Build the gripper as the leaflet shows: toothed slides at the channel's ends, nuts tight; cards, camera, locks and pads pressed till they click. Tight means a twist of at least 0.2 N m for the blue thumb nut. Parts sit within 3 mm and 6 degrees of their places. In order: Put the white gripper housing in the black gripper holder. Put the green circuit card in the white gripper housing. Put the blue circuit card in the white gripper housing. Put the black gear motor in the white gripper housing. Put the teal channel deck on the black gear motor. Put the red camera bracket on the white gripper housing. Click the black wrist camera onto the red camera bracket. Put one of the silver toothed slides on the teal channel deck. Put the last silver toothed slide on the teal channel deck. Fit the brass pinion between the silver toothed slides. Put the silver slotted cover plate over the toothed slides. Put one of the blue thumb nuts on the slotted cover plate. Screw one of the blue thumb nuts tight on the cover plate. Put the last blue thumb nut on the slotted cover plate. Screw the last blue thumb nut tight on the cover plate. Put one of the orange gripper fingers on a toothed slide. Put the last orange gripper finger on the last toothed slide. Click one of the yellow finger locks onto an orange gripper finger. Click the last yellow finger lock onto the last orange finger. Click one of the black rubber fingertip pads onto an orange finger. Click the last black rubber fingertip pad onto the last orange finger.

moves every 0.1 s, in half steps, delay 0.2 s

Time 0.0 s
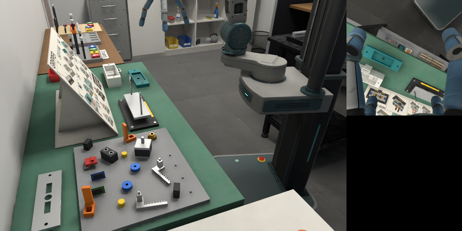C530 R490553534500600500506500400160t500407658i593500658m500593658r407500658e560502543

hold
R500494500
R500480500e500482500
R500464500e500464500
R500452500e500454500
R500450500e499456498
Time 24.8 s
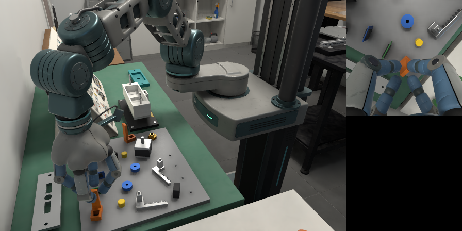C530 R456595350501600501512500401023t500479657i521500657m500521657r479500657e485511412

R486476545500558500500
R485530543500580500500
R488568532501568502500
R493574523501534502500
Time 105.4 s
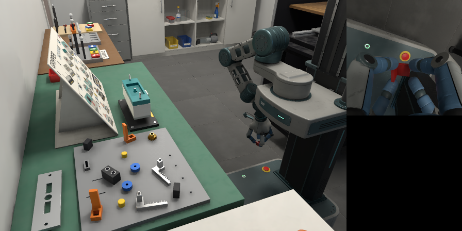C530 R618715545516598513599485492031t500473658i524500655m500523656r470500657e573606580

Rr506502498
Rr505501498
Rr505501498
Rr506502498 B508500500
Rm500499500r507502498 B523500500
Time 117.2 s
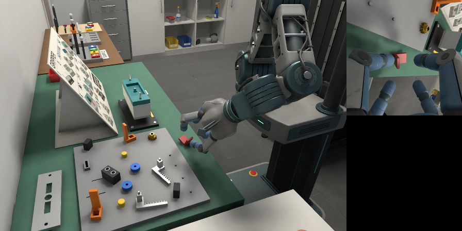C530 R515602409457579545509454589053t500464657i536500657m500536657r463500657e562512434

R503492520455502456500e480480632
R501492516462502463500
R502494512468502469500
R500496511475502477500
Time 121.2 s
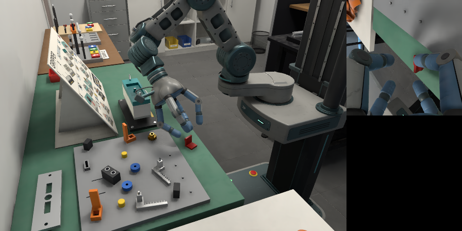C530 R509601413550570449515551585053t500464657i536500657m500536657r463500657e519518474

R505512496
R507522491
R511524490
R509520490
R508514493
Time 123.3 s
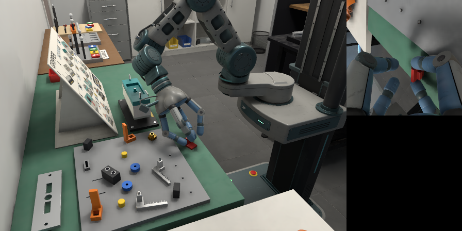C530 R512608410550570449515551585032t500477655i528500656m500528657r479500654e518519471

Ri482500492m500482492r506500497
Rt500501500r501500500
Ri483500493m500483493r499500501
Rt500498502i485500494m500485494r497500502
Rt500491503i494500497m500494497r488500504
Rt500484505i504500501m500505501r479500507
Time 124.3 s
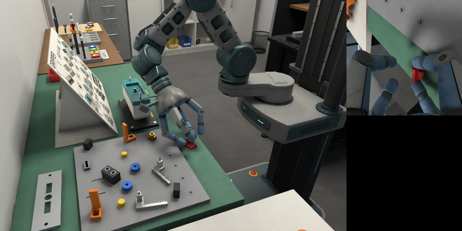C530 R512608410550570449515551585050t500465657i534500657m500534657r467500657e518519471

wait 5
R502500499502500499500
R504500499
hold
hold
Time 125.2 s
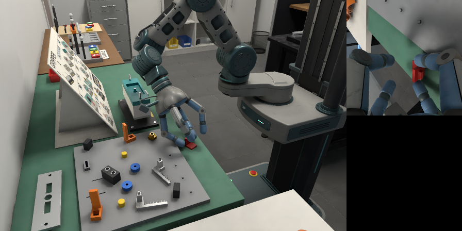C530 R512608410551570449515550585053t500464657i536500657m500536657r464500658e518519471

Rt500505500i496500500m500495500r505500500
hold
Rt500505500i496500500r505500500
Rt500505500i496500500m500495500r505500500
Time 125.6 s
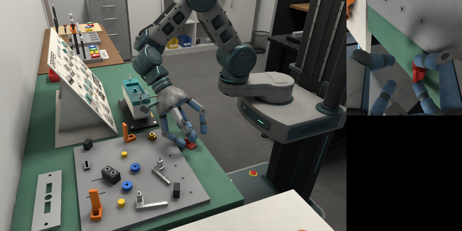C530 R513608410551570449515550585046t500468657i534500657m500533657r467500658e519519471

Ri496500500
Ri496500500m500496500
Rt500501499i497500499m500497499r504500498
Rt500504498i492500497m500492497r508500497
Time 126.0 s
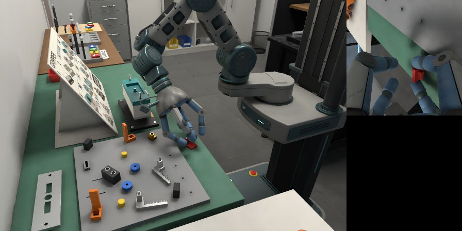C530 R513608410551570449515550585038t500473657i531500658m500530658r472500658e519519471

Rt500500501i497500500m500498500r500500501
Rt500499501i497500500m500498500r498500501
hold
Ri496500499m500497499
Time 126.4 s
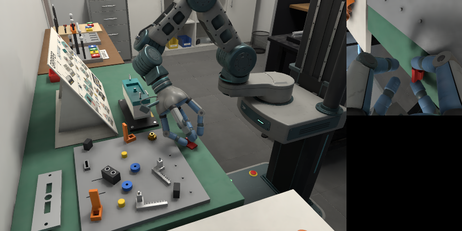C530 R513608410551570449515550585037t500473657i530500658m500530658r475500657e519519471

Ri495500499m500496499r499500500
hold
Rm500495499
Ri495500499
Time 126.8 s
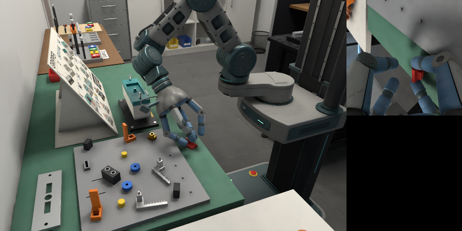C530 R513608410551570449515550585037t500473657i529500658m500530658r473500657e519519471

hold
Rm500494498
Ri494500498
hold
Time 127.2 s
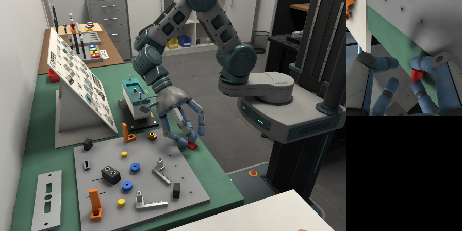C530 R513608410551570449515550585037t500473657i529500658m500529658r473500657e519519471

R500490500m500494498
R500476500
R496458508500496506500i493500497m500493497
R490446518503490516500
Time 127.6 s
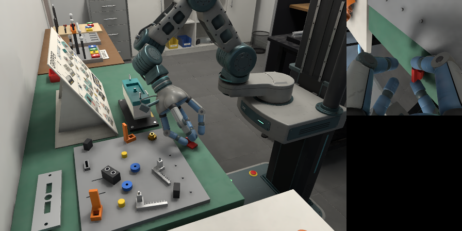C530 R513605410551570449515550585037t500473657i529500658m500529658r473500657e519518471

R483446536506484530500e552470526
R479454548509478539500i493500497m500493497
R478460552511476543500
R479464550511476543500m500492497
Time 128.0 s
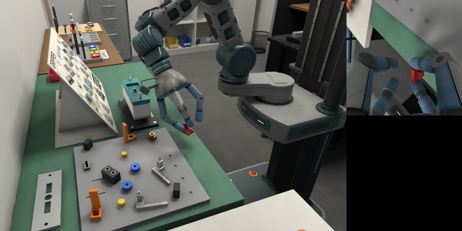C530 R509595417541581457497548588037t500473657i529500658m500529658r473500657e530512476

R485468548509476539500i492500497
R486470550509478537500
R487472547511480537500
R490472544510482535500
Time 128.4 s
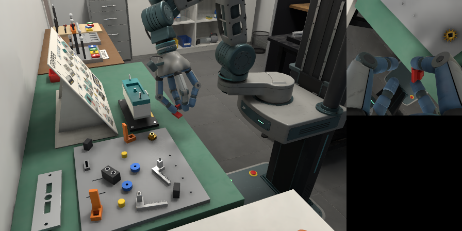C530 R505589428522592468469537588036t500473657i528500658m500528658r473500657e545508482

R490474544508482535500m500491497
R488476544508480535500
R486478545510480535500i491500496
R484480546511480537500
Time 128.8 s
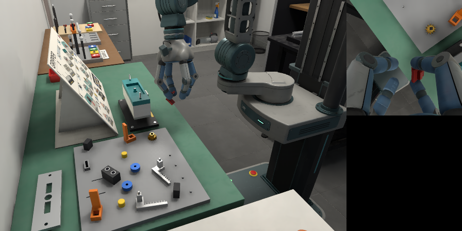C530 R502583437501597475450522584036t500473657i529500658m500528657r473500657e560507489

R482484545509480539500
R480488545509478539500i491500497
R478496546511478538500
R476504547511480538500m500490497e548524540
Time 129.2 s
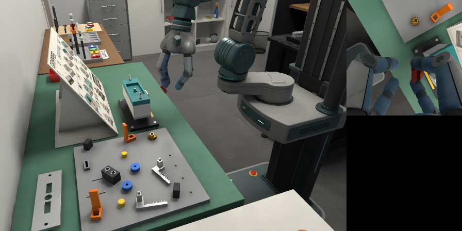C530 R498580447478596480434501575036t500473657i528500657m500528658r473500657e573510496

R474512547510480541500i490500497
R474520547509480539500
R476522536509484531500e521516541
R481520526506488523500e495502553
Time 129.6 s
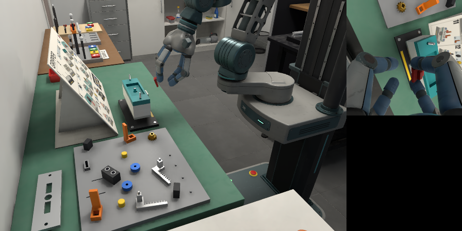C530 R493581456458589481427479566036t500473657i528500658m500528658r473500657e581514503

R482518521504490518500e470486566
R486518520503492516500e458474568
R488522519504490518500i489500496m500490496e463472553
R486526520503488520500e475472532
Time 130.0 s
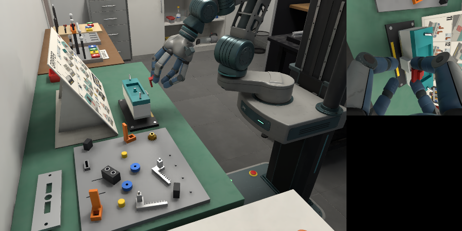C530 R488586462445581481426464557036t500473657i528500658m500528658r473500657e578513517

R488524519502490518500m500489496e486480515
R491518516503492514500e493488505
R496510506
R498506501501498504500
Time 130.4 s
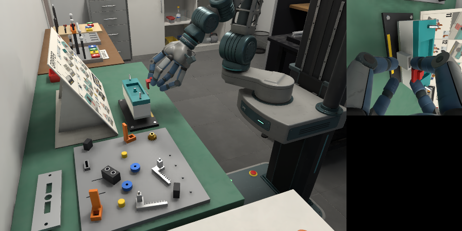C530 R485590466437575479428454552036t500473657i528500658m500528658r473500657e575509521

R500502500
hold
Ri488500495
hold
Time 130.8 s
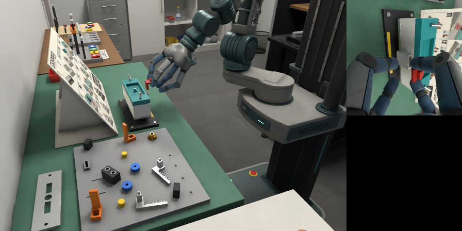C530 R485591466435573479428451550036t500473657i528500658m500528658r473500657e574508521

Rm500489495
R499500498m500488495
R497504499498500501500
R493506498
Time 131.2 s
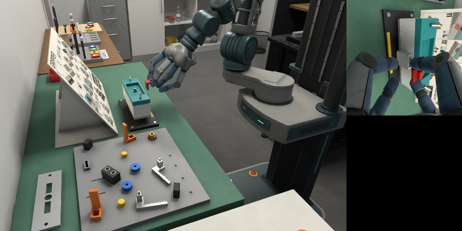C530 R485591466436573479428451550036t500473657i528500658m500528658r473500657e574508521

R493508498
R493508498498498501500
R496508499
R497506499
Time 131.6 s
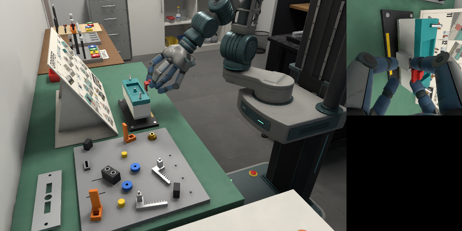C530 R483592466435573478428452550036t500473657i528500658m500528658r473500657e573508519

R497506499i488500495
R498506501501500502500e492494496
Re493494498
R503502501
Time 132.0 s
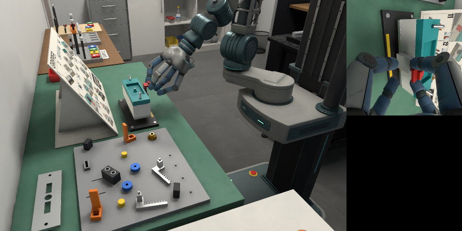C530 R483594466435573477428451550036t500473657i528500658m500528658r473500657e572507518

R501502497m500487495
R499502498
R500502500i487500495
R501504502
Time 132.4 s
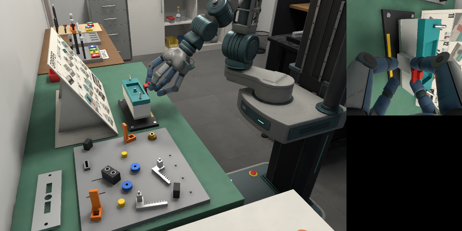C530 R483594466435572477428451550036t500473657i528500658m500528658r473500657e572507518

R500504500
R500504500
R500506500
R500510500
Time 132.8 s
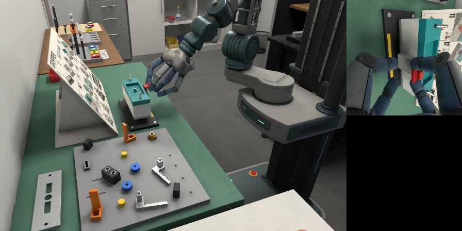C530 R483595466435572477428451550036t500473657i528500658m500528658r473500657e571507517

R500512500m500487494
R500512500
R500510500
R500510500
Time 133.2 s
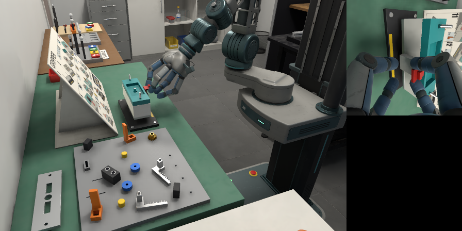C530 R483597466435572477428451550036t500473657i528500658m500528657r473500657e570507516

R500512500m500487495e500502489
R500510500e501502491
Re504502494
Rm500486495
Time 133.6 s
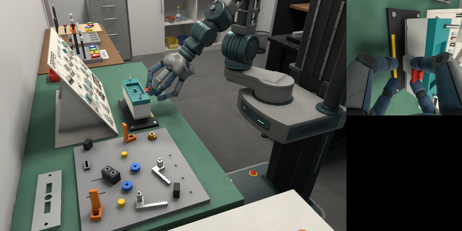C530 R483599466435572477428451550036t500473657i528500658m500528657r473500657e569507515

hold
hold
Rt500492500i494500496m500494496r493500500
Rt500490500i499500496m500498496r490500500
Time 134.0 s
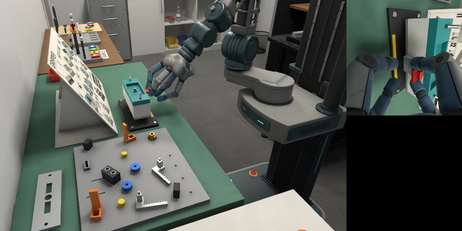C530 R483600466435572477428451550036t500473657i528500658m500528658r473500657e569507515

Ri500500496m500500496
Rt500496500i501500497m500501497
Ri502500499m500502499
Ri503500500m500503500
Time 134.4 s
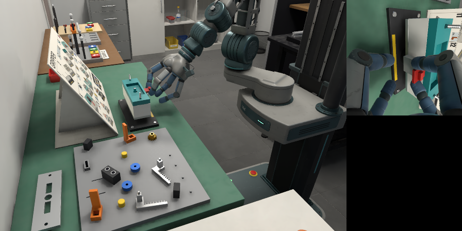C530 R483600466435572477428451550048t500463657i530500655m500530655r463500657e569507515

Ri504500501m500503501
Ri505500502m500505502
R503498501i504500503m500505503
R507492502i503500502
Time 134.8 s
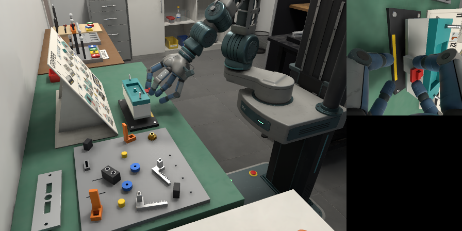C530 R483600466435572477428451550052t500462657i534500655m500534655r463500657e569507515

R510484503
R513474506
R515460507
R525440504502498499500e541500539
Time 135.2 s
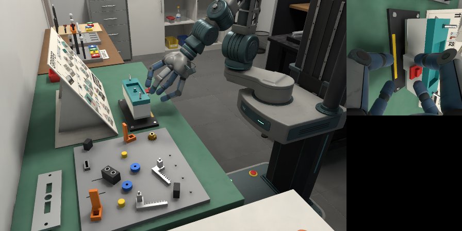C530 R485596466435572477428451550056t500462657i537500657m500537658r463500657e572508518

R529426498504492499500
R531430485508480497500
R522442467513470495500
R517456452519460493500
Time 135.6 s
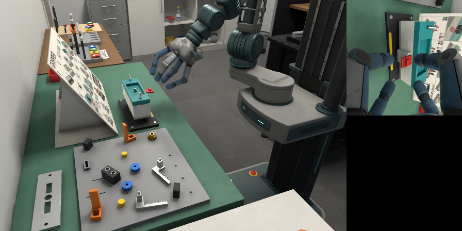C530 R491583466437573475425450544056t500462657i537500657m500537658r463500657e580508527

R516466442523452492500
R512478432526446491500
R510484425528442490500
R510490420528440490500
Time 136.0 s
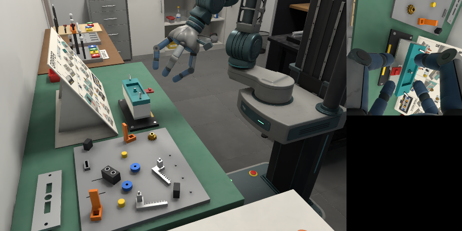C530 R494575454451581469414450508056t500462657i537500657m500537658r463500657e577508524

R510496420528440490500
R511500422527442493500
R510500426527444493500
R512500432525448491500
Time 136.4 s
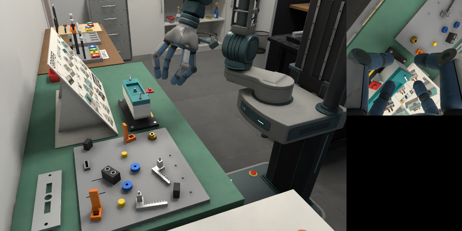C530 R497574438470590469417460461056t500462657i537500657m500537658r463500657e565507511

R515502433523450492500
R516504437521452493500
R517504439521454495500
R516506442521456495500
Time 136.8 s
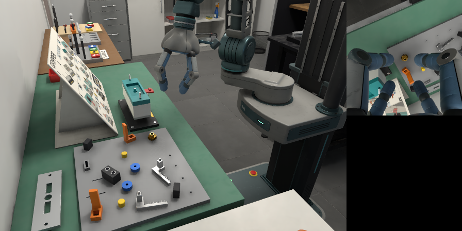C530 R501575424486596477437474427056t500462657i537500657m500537658r463500657e554508496

R519506445521458493500
R518506449519460493500
R516504456518464496500
R515504463516468497500
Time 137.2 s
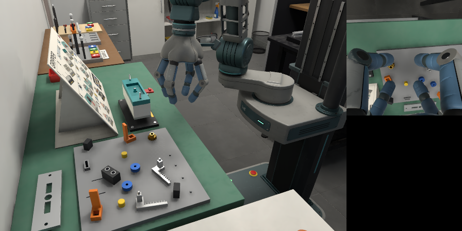C530 R504576413496599489462489408056t500462657i537500657m500537658r463500657e546511481

R513504470511474496500
R507504478509482497500
R505502485506486498500
R503500490504492499500
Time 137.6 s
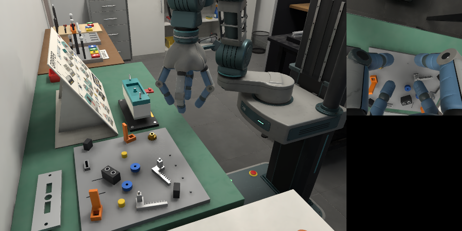C530 R507577407500600498480498402056t500462657i537500657m500537658r463500657e543513470

R501500497
hold
hold
hold
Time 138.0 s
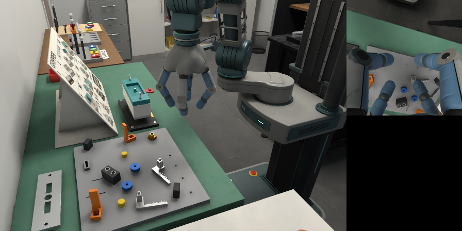C530 R507577405501600500484500401056t500462657i537500657m500537658r463500657e542514468

R500494500
R500480500e501488502
R500464500e501474502
R500456500e500466500
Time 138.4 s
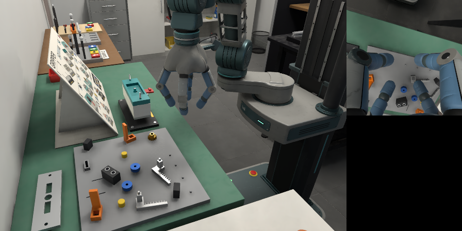C530 R507575405501600500484500401056t500462657i537500657m500537658r463500657e542513468

R500462500e500468500
R500470500e500470500
R500472500e501470502
R500470500e501468502
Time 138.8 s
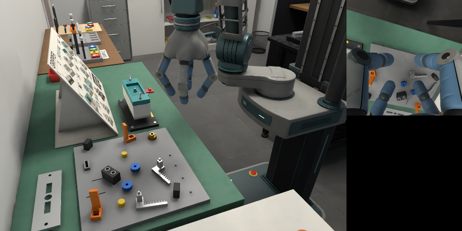C530 R507567405500600500484500401056t500462657i537500657m500537658r463500657e542506468

R500468500e501468502
R500468500e501468502
R500474500e501468502
Re501474502
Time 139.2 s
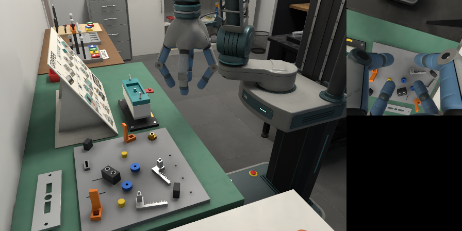C530 R507560405500600500484500401056t500462657i537500657m500537658r463500657e542499468

hold
hold
hold
hold
